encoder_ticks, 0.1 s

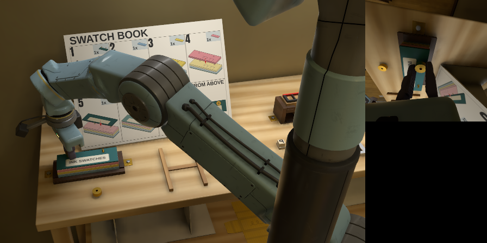R joints -45 58 -8 59 -13 75 85, 568 440 56, 0 0 -100, 94 35 0, 20. Torso joints 425. Base. Camera -272 338 763, 77 -17 -62, -22 -98 0
1541,2710,1955,2716,1899,2897,3018,20,425,0,0,2048

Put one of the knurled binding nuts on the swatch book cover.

1511,2711,1878,2728,1975,2899,3291,11,425,0,0,2048
